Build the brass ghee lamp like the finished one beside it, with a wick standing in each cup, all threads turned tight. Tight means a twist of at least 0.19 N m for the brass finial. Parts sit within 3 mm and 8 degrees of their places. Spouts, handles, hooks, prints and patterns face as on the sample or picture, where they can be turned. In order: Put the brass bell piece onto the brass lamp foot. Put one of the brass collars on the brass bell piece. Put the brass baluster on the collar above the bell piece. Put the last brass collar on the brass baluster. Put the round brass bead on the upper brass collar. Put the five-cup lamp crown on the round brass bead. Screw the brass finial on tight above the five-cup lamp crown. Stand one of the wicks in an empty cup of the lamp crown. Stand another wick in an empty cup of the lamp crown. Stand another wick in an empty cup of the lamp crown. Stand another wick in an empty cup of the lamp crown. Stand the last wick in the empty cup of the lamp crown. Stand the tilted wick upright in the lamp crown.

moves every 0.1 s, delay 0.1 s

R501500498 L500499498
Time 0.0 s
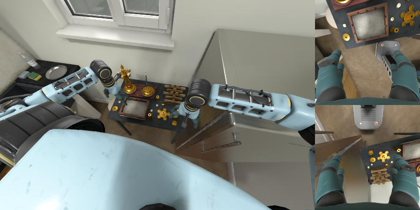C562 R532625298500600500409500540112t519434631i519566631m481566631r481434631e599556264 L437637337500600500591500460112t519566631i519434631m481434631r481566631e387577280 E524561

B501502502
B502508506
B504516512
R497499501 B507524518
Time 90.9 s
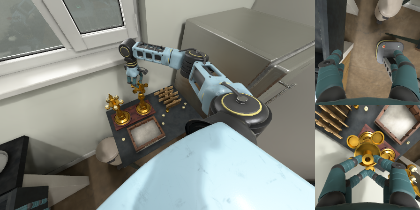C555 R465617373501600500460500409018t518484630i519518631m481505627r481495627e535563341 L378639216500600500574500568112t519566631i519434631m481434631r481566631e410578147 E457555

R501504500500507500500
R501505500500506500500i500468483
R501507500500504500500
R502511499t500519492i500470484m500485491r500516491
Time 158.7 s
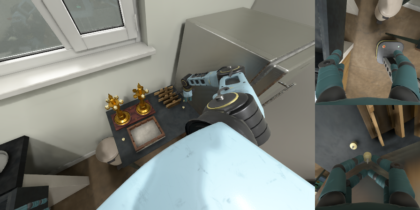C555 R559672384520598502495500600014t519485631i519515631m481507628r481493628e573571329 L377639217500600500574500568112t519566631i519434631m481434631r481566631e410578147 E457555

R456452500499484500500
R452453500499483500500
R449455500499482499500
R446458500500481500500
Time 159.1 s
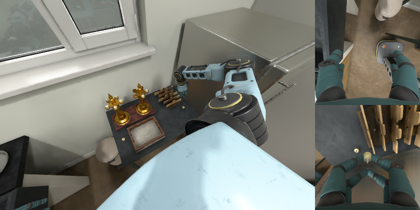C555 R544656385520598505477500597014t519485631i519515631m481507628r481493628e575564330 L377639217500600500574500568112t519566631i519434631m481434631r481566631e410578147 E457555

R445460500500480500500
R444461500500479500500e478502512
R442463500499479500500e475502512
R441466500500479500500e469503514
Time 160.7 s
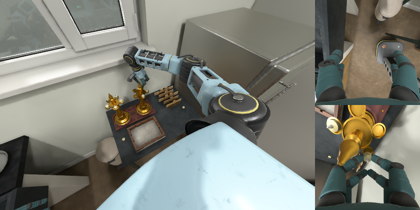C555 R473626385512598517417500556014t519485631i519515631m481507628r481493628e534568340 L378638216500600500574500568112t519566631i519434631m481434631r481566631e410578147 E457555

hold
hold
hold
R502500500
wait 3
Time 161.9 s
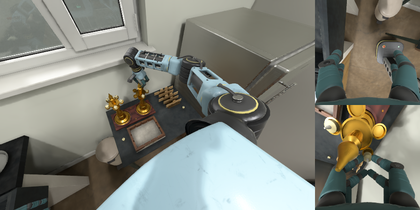C555 R473628385512598517418500557014t519485631i519515631m481507628r481493628e534569340 L378638216500600500574500568112t519566631i519434631m481434631r481566631e410578147 E457555

R501506499t500499500i500501500m500501500r500499500
Rt500497500i500503500m500503500r500497500
Rt500495499i500505499m500505500r500495500
Rt500493500i500506500m500510502r500490502
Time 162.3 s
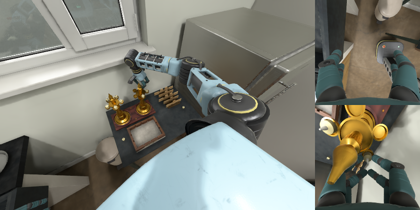C555 R473630385512598517418500557017t519484631i519517631m481508628r481492628e534570339 L378638216500600500574500568112t519566631i519434631m481434631r481566631e410578147 E457555

Rt500496500i500504500m500511502r500489502
Rm500509502r500491502
Rm500506502r500494502
hold
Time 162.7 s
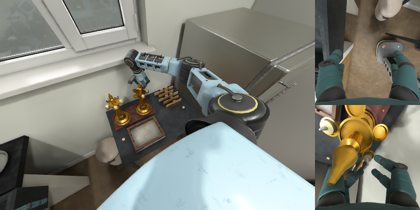C555 R473630385512598517418500557028t519478631i519522631m481517630r481483629e534570339 L378638216500600500574500568112t519566631i519434631m481434631r481566631e410578147 E457555

Rm500502501r500498501
R501495500
R501489500m500501500r500499500
R502482499
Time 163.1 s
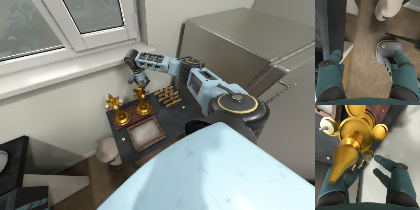C555 R473630386512598517418500557028t519478631i519522631m481521631r481479631e534570339 L378638216500600500574500568112t519566631i519434631m481434631r481566631e410578147 E457555

R505479498
R514480497
R526484495499499500500e527491502
R542494492498499501500e542493500
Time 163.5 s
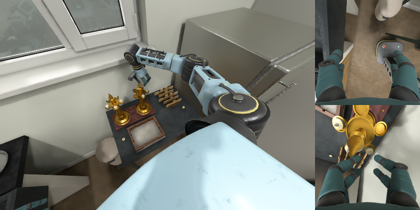C555 R476623385512598518417500556028t519478631i519522631m481522631r481478631e537568340 L378639216500600500574500568112t519566631i519434631m481434631r481566631e410578147 E457555

R553505490497499502500e552494496
R560516489496499502500
R561524489495498502500
R559530488495498502500
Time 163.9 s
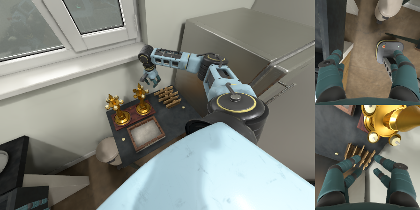C555 R493625382509598515417500555028t519478631i519522631m481522631r481478631e554566339 L378639216500600500574500568112t519566631i519434631m481434631r481566631e410578147 E457555

R557533489495498502500
R555536489496498502500
R554538489495498502500
R553540490495498503500
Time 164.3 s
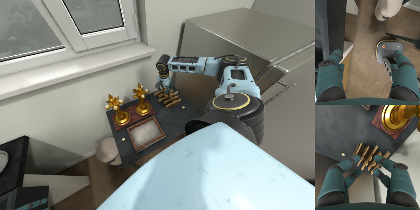C555 R513638378506599510415500553028t519478631i519522631m481522631r481478631e570563333 L378639216500600500574500568112t519566631i519434631m481434631r481566631e410578147 E457555

R552541490496498503500
R551542491496498502500
R549543490496498502500
R548544491496498502500
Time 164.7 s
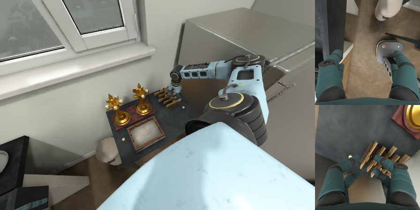C555 R531653374503600504414500551028t519478631i519522631m481522631r481478631e579560329 L377639217500600500574500568112t519566631i519434631m481434631r481566631e410578147 E457555

R546544491497499502500
R542540492498499501500
R535534493499499501500
R525525494
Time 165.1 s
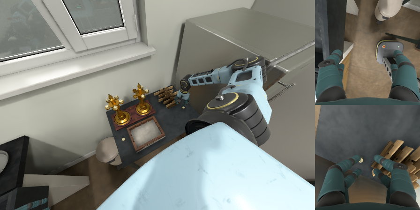C555 R547668371501600500413501549028t519478631i519522631m481522631r481478631e581561327 L377639217500600500574500568112t519566631i519434631m481434631r481566631e410578147 E457555

R517516496
R509508497500500500500
hold
hold
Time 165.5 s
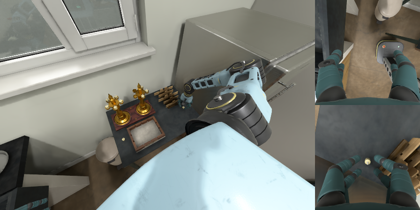C555 R552674370500600500413500549028t519478631i519522631m481522631r481478631e581563326 L377639217500600500574500568112t519566631i519434631m481434631r481566631e410578147 E457555

hold
hold
hold
R499499499
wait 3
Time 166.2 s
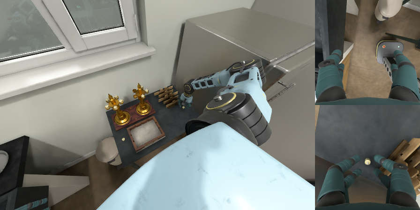C555 R552674370500600500413500549028t519478631i519522631m481522631r481478631e581563326 L377639217500600500574500568112t519566631i519434631m481434631r481566631e410578147 E457555

R500503499
R500507499
R500515499
R501521500
R500524499
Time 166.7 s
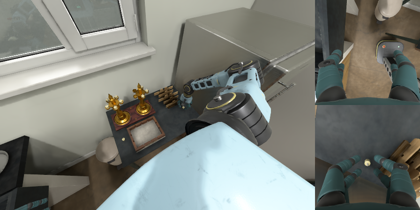C555 R552676370500600500413500549028t519478631i519522631m481522631r481478631e580565327 L377639217500600500574500568112t519566631i519434631m481434631r481566631e410578147 E457555

R500523499t500504500i500495500m500495500r500505500
R500518499
R501512499t500504500i500495500m500495500r500505500
R501506499t500504500i500495500m500495500r500505500
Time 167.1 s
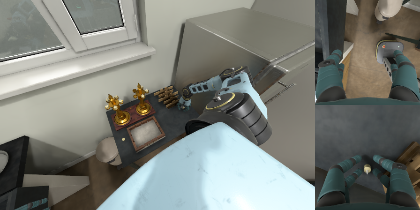C555 R552685370500600500413500549023t519480631i519519631m481519631r481481631e576571327 L377639217500600500574500568112t519566631i519434631m481434631r481566631e410578147 E457555

Rt500504500i500496500r500504500
Rt500501500i500498499m500498499r500502499
Rt500502499i500495498m500493498r500507498
Rt500505497i500490496m500488495r500512495
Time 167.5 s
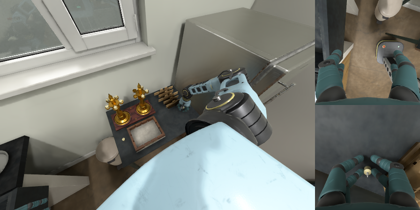C555 R552686370500600500413500549014t519484631i519514631m481516631r481484631e576573327 L377639217500600500574500568112t519566631i519434631m481434631r481566631e410578147 E457555

Rt500506497i500490496m500487495r500513495
Rr500512495
hold
hold
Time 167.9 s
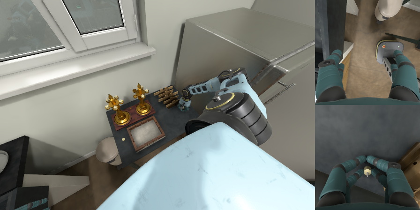C555 R552686370500600500413500549000t519490628i519505627m481515631r481485631e576573327 L377639217500600500574500568112t519566631i519434631m481434631r481566631e410578147 E457555

R500496500500500501500i500499500
R500491499
R500484499
R498480497
R494475493
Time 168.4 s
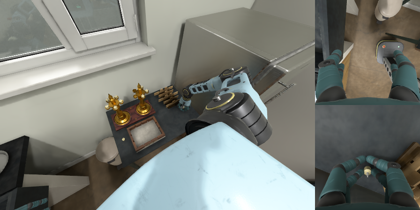C555 R552684370500600500413500549000t519490628i519505627m481515631r481485631e577571327 L377639217500600500574500568112t519566631i519434631m481434631r481566631e410578147 E457555

R489470489
R482462484
R476456480500499500500
R470452476
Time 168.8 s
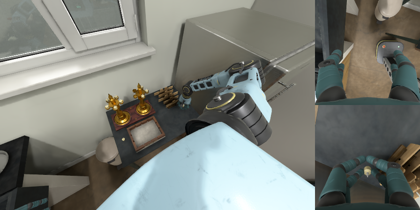C555 R548674367500600500413499549000t519490628i519505627m481515631r481485631e581563326 L377639217500600500574500568112t519566631i519434631m481434631r481566631e409578147 E457555

R465450475
R462451476499499500500
R459452477
R456454479499499500500
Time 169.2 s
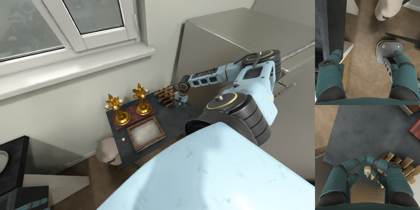C555 R537656359500600501412499548000t519490628i519505627m481515631r481485631e585554324 L377639217500600500574500568112t519566631i519434631m481434631r481566631e410578147 E457555

R453456481499499500500
R450459483
R447462486499499501500
R444465489499498501500e473520519
